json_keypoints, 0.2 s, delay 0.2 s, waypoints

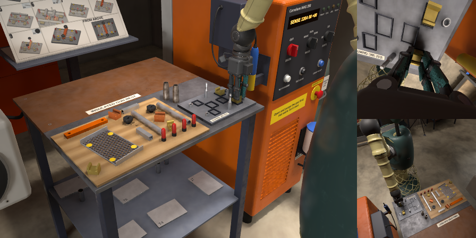R 551 -429 55, 1 1 -100, -31 -95 -1, 23. Camera 124 692 646, 45 -73 -52, -85 -52 -1
{"arm": {"points": [549.8, -429.9, 174.7, 557.3, -408.3, 54.9, 543.8, -449.6, 54.5]}}

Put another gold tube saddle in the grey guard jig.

{"arm": {"points": [549.1, -429.1, 168.3, 553.1, -419.4, 48.4, 546.5, -438.3, 48.3]}}
